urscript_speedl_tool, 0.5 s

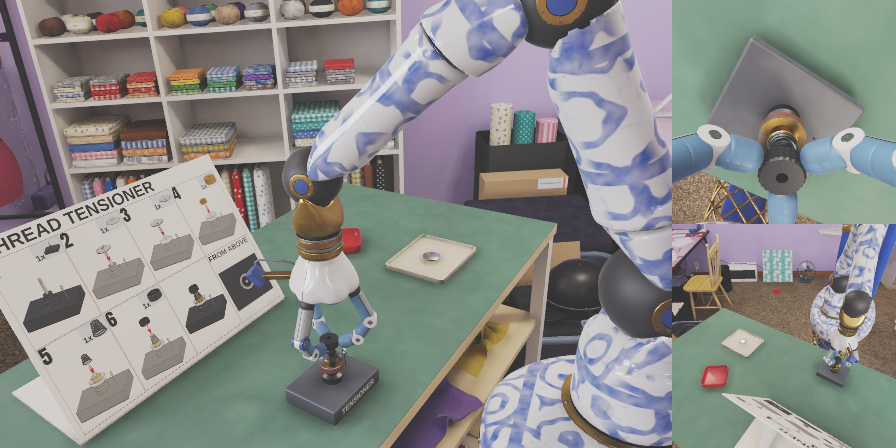R -40 482 641, 1 100 0, 57 -1 82, 24, tips 0 -22 133, 16 10 133, -17 9 133. Base. Camera 565, -3 42 91, 100 7 0

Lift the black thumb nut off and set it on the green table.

speedl(in_tool([0.001, -0.001, 0.000, -0.01, -0.01, -2.12]), a=5)
rq_move(243)
set_thumb([0.000, 0.010, -0.004])
set_index([-0.013, -0.009, -0.008])
set_middle([0.011, -0.004, -0.007])
set_base([0.000, 0.000, 0.000])
